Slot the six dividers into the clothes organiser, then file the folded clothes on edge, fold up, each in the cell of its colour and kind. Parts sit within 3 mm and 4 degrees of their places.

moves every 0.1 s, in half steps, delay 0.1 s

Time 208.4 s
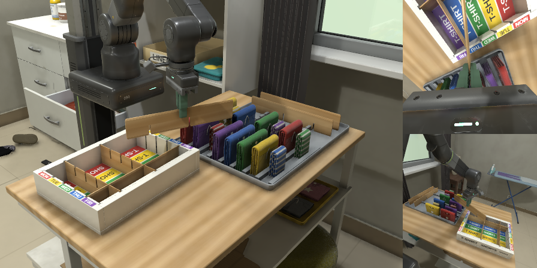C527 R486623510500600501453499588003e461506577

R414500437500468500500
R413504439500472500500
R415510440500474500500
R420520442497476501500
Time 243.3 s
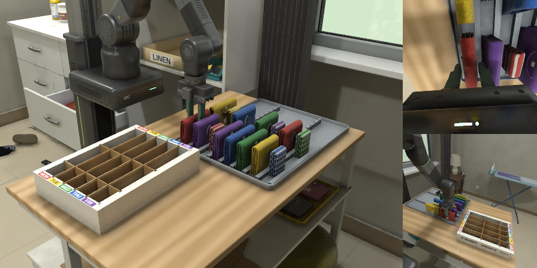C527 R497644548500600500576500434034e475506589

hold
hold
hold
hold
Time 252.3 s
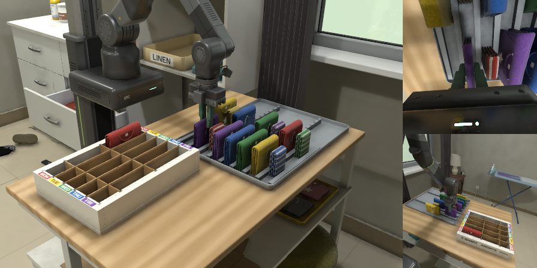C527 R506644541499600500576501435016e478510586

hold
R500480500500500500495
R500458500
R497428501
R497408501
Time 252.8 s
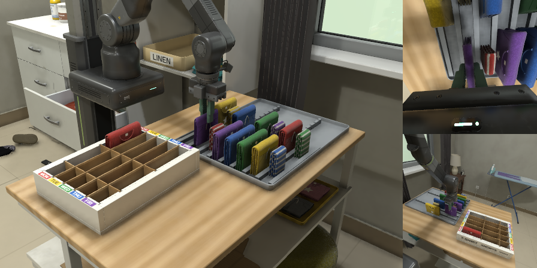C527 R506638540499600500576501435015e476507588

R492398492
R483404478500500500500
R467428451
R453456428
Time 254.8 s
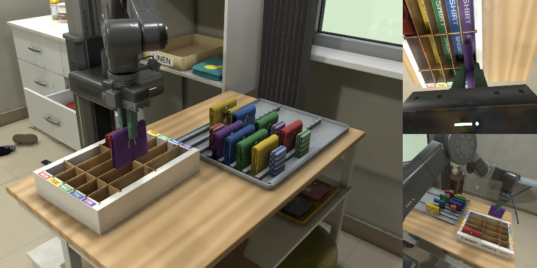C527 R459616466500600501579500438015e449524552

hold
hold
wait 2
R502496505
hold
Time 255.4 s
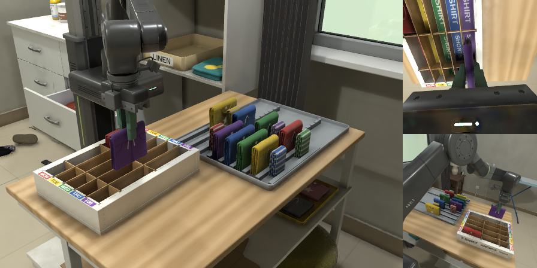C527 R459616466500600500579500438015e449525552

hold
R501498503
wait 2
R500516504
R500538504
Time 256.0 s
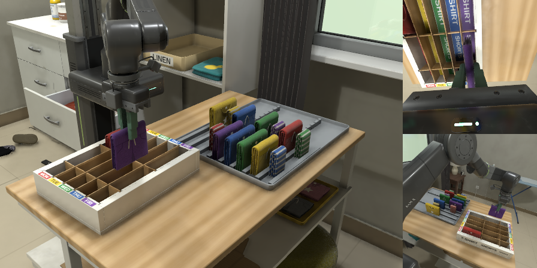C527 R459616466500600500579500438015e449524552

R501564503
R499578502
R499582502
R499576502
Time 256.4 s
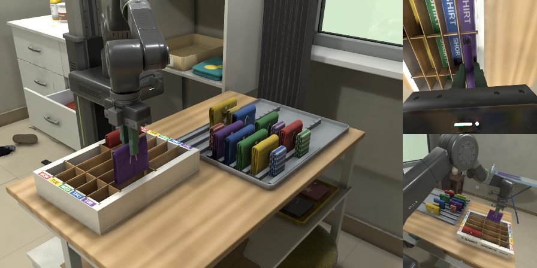C527 R459629466500600500579500438015e450529549

R501556503
R501534503498500499519
R498514504
R498502504
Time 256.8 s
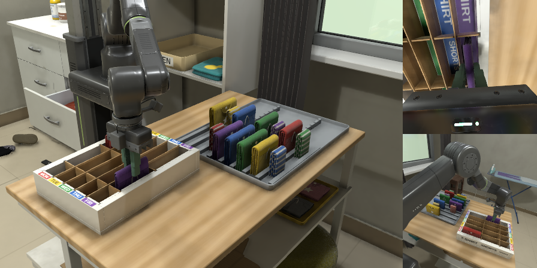C527 R459642466500600500579500438015e451535545

hold
hold
hold
hold
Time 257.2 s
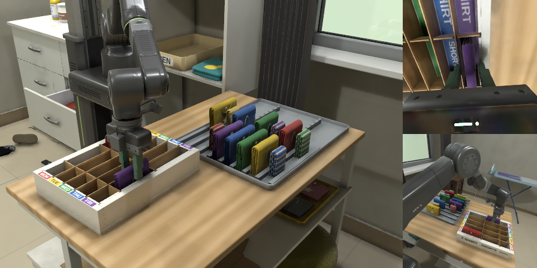C527 R459643466500600500579500438034e451536545

hold
R499480502
R502462505
R515444520
R529440539
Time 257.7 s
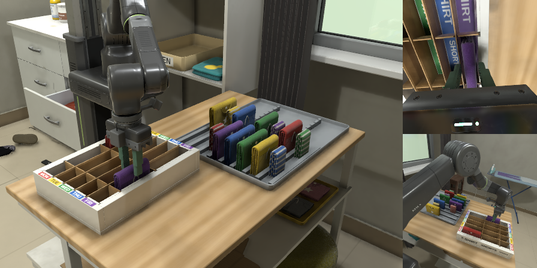C527 R459639466500600500579499438034e451533546

R547450557499502502500
R558470573
R565484578
R562490579
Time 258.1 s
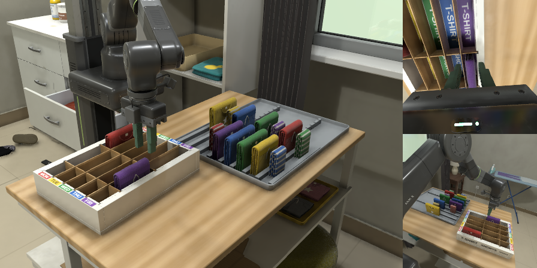C527 R469629477500600499578500437034e455522556

R564494580501502498500
R564496580
R564498580502502501500
R566500580502502501500
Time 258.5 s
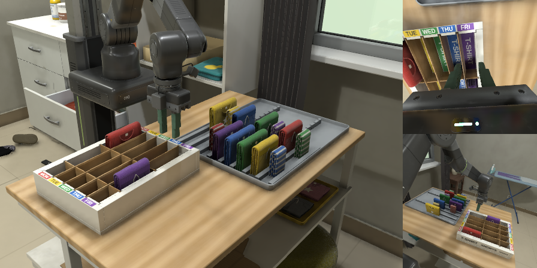C527 R483628494500600499577499437034e461514567

R566498580500502500500
R564498580
R565498578501502498500
R562500579
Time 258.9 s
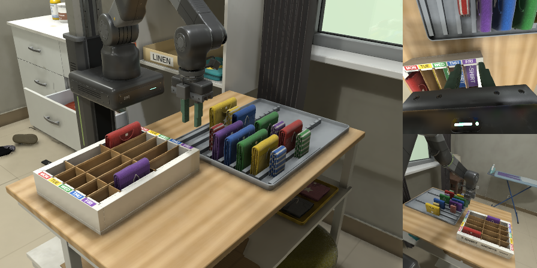C527 R497628512499600500577500436034e468510577

R561500576500502500500
R558502573
R545504556
R530504537
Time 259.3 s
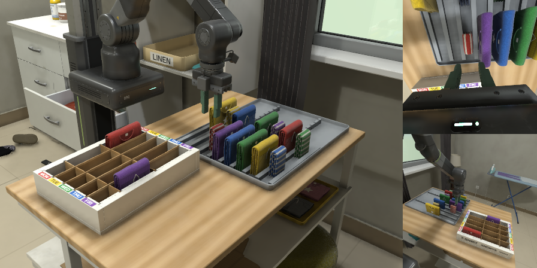C527 R510628528499600500576500435034e474507586

R512502518
hold
hold
hold
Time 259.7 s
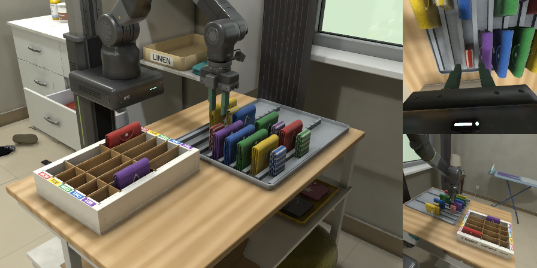C527 R514629533499600500576500435034e476507589

hold
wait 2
R498500499
hold
hold
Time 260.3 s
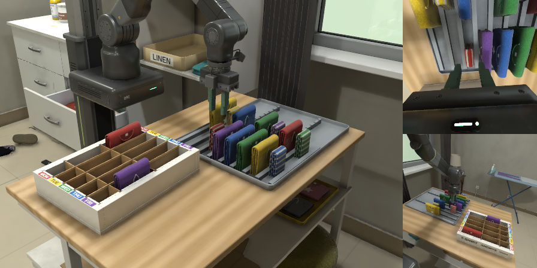C527 R514629533500600500576500435034e476507589

hold
R497516503
R497536503
R499556502
R499566502
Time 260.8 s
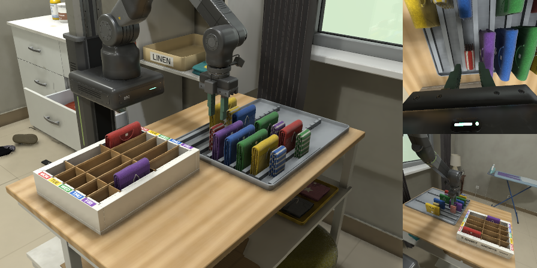C527 R514635533500600500576500435034e477509587

R499554502
R499532502
R499514502
hold
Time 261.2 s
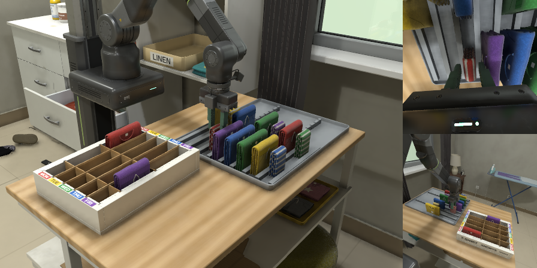C527 R514645533500600500576500435034e482515583

hold
R497498501500500500481
hold
hold
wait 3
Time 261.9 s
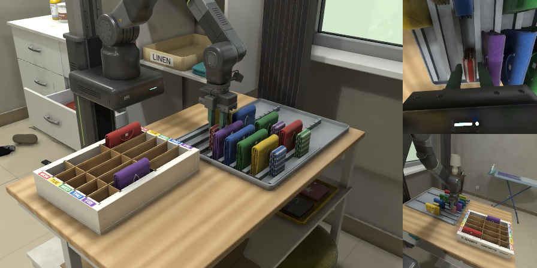C527 R514645533500600500576500435025e482515583

hold
hold
R499482502
R499460502
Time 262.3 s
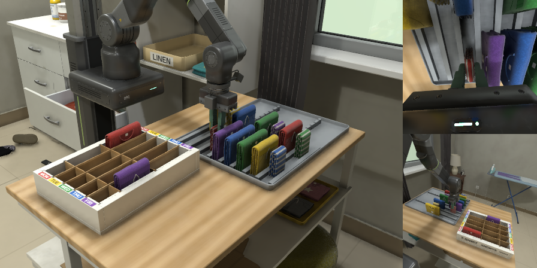C527 R514645533499600500576501435017e482515583

R499430502
R498410499
R491400496
R478404491
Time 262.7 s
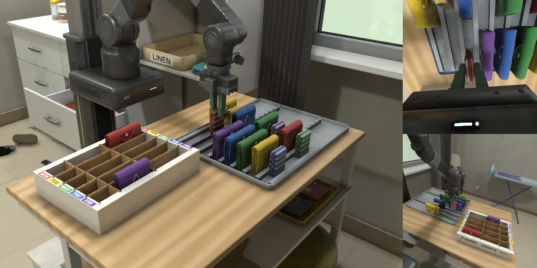C527 R514629533500600500576500435017e477508588

R454426476
R427452462
R413474454
R409484452500498500500
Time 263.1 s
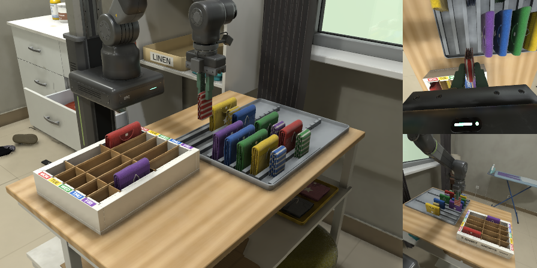C527 R502615527500600500576500435017e466500591

R408492452
R408496452
R408498452
R408498452500498500500
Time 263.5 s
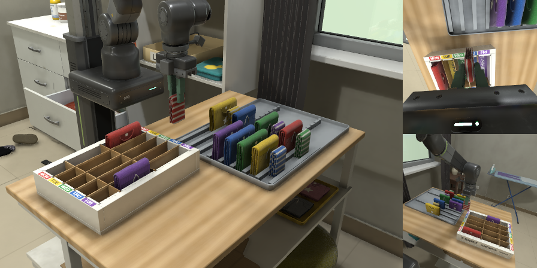C527 R482613515500600500576500435017e457499586

R408500452
R409500452
R409498452499498502500
R409498452
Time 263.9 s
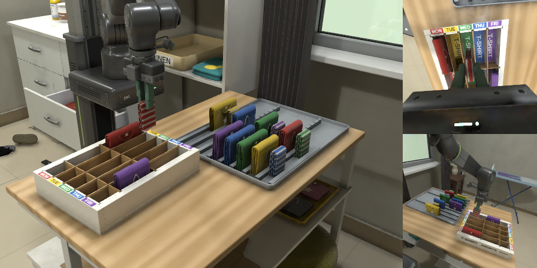C527 R462614504500600501577500436017e449500579

R410498451
R409498452
R409498454497498501500
R409498454
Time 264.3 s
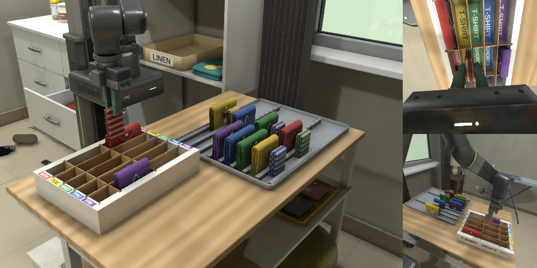C527 R442614493500600500578500437017e441504571

R409500452
R409502452500500500500
R410504455
R416506457
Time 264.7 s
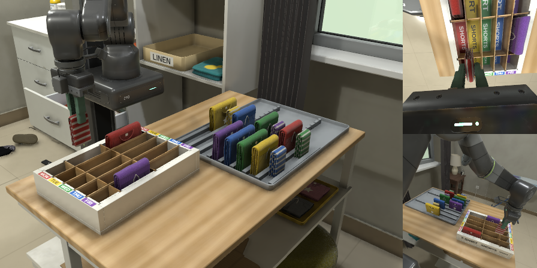C527 R422614482500600500578500438017e432509563

R437510469
R460512481499498502500
R483508493
hold
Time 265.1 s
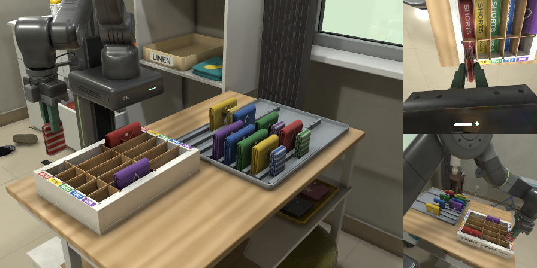C527 R410617475500600500579500438017e425515556

R501498503
hold
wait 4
R502498505
hold
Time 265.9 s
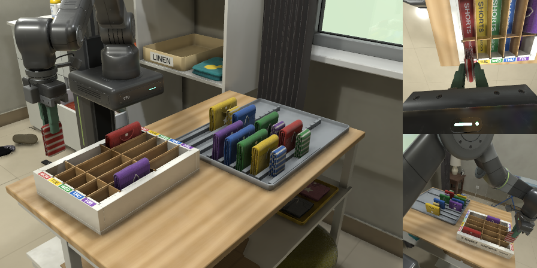C527 R410617475500600500579500438017e425515556

R501496503
hold
R499508502
R499526502
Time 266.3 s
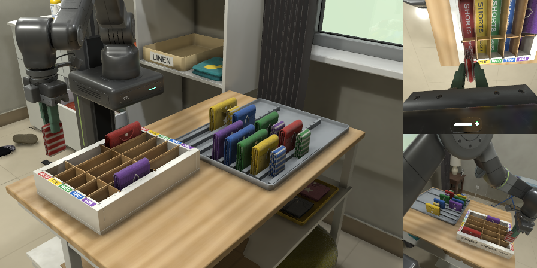C527 R410617475500600500579500438017e425515556

R499550502
R499572502
R499582502
R499580502
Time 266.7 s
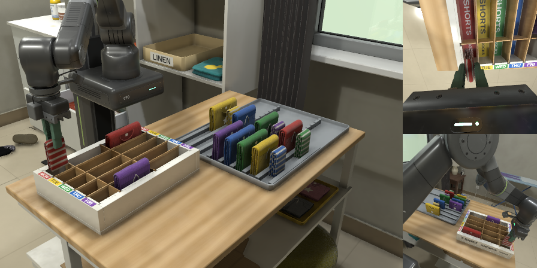C527 R410630475500600500579501438017e425519552

R500566504498500499500
R500546504
R501522503500500500517
R499508502500500500500
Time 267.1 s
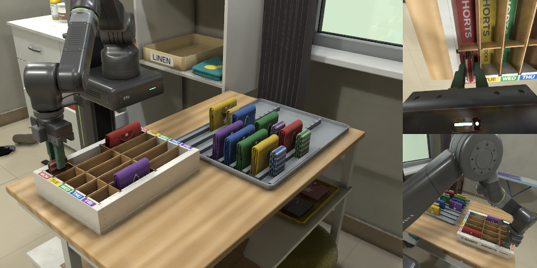C527 R410643475500600500579500438017e425526547

hold
hold
hold
hold
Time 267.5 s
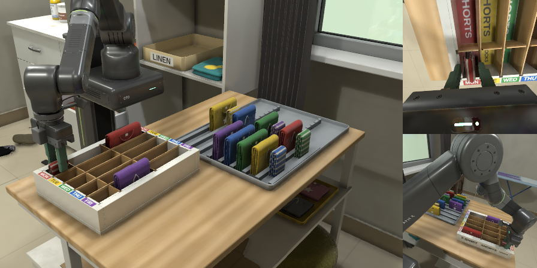C527 R410644475500600500579500438034e425527546

R501496503
hold
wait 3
R499480502
R503460503
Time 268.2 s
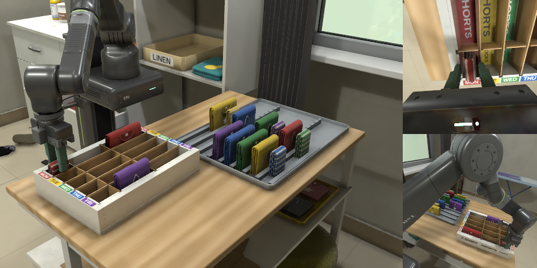C527 R410643475500600500579500438034e425527546

R519440512
R541436522
R567448531
R586470539500502500500
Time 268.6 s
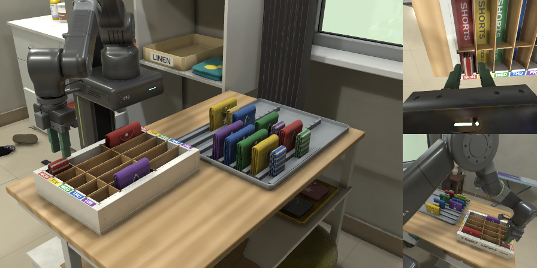C527 R415632477500600500579500438034e428520552

R593484542
R592490544
R594494545
R594496545500502500500
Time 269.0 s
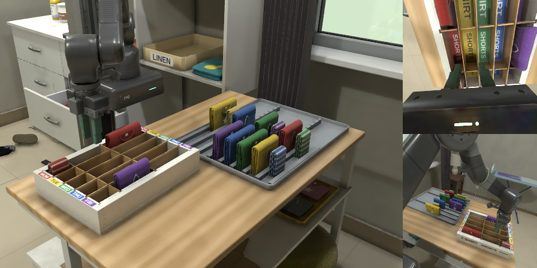C527 R434628486500600500578500438034e437513560

R594498545
R594498545
R594498545501502498500
R595498543
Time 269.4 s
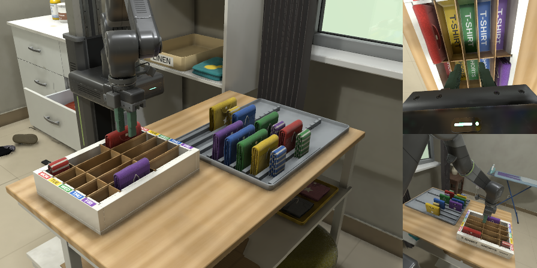C527 R455628495499600500578500437034e448509566

R595498543
R594498545
R594498545500502500500
R594498545
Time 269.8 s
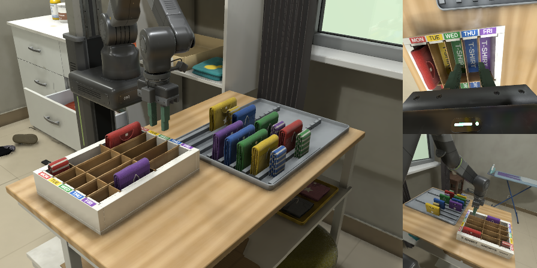C527 R476628505500600500577500436034e458508572

R594500545
R595500543
R595498543501502498500
R594498545
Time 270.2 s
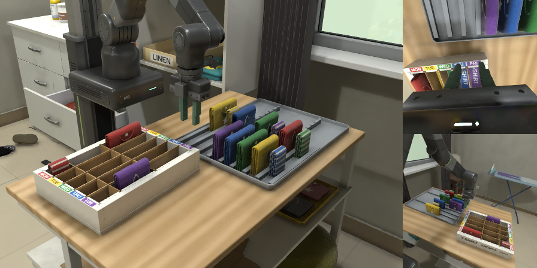C527 R494628513499600500576500435034e468509578

R592500544
R586502539
R565504530
R543504521
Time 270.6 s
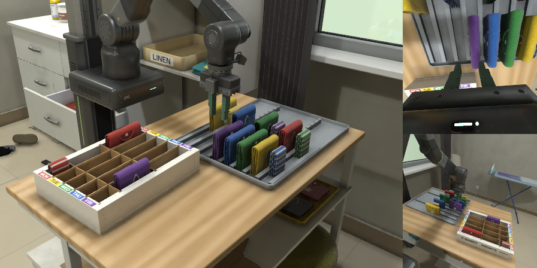C527 R517628523500600500576500435034e477511583

R521502511
hold
hold
hold
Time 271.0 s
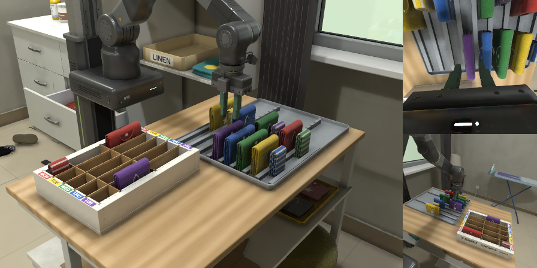C527 R523629526500600500576500435034e480512585

hold
hold
R498498499
R496498498
hold
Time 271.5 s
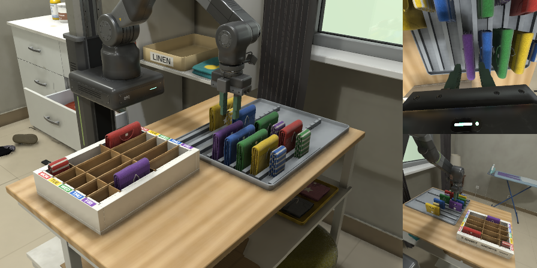C527 R523629526500600500576500435034e480512585

hold
hold
R498516504
R498536504
R499554502
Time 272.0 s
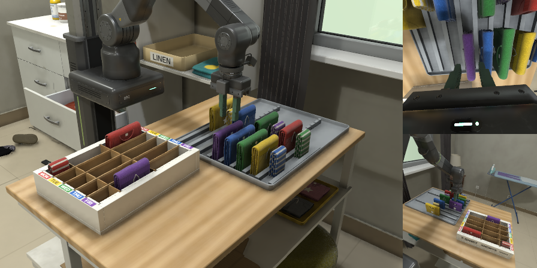C527 R522632526500600500576500435034e481513584

R499560502
R499550502
R499530502
R499512502
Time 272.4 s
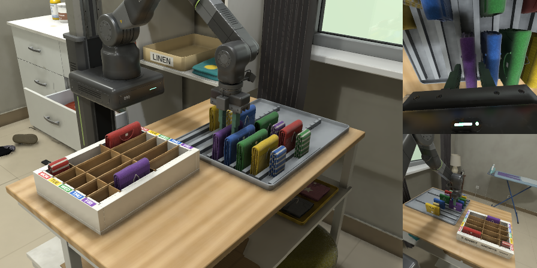C527 R522643526500600500576500435034e485519581

hold
hold
R497498501500500500478
hold
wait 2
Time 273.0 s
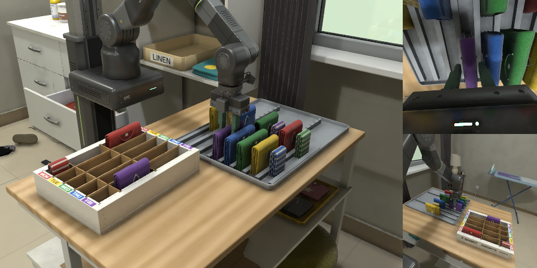C527 R522644526500600500576500435034e485520580

R499500502
R499500502
hold
hold
R499480502500500500494
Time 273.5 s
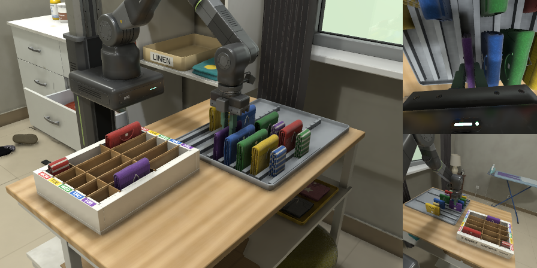C527 R522644526500600500576500435016e485520580

R499456502
R500424500
R498402499
R488394493
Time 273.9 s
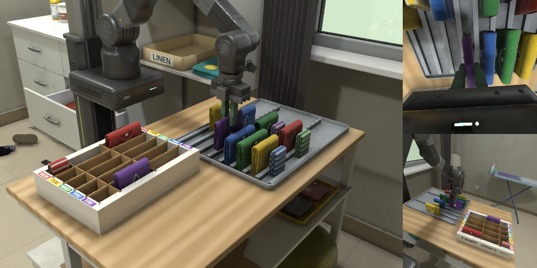C527 R522632526500600500576500435016e482515583

R473404482
R449430461500498500500
R427456442
R415478435500498500500
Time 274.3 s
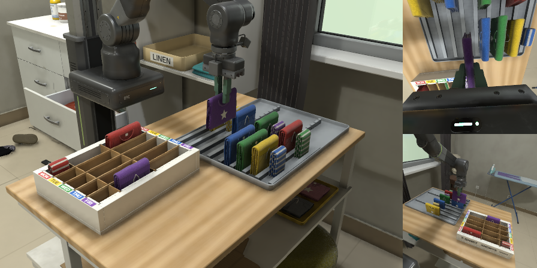C527 R514615520500600500576500435015e473507586

R413490434
R414496433499496502500
R414500433
R415504435500498500500
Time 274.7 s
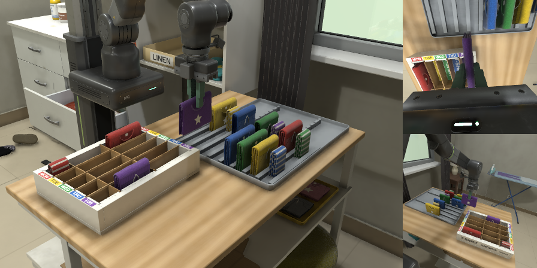C527 R496613504500600500578500437015e465507579

R419506439498498499500
R437512454
R461514470
R481508488
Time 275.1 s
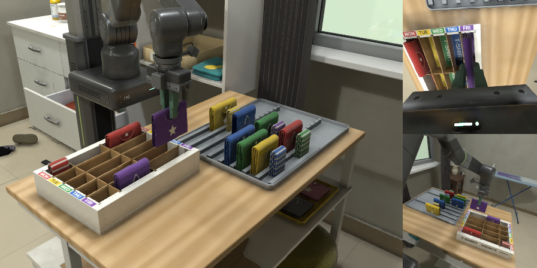C527 R480615492500600500578500438015e458510570

hold
hold
hold
hold
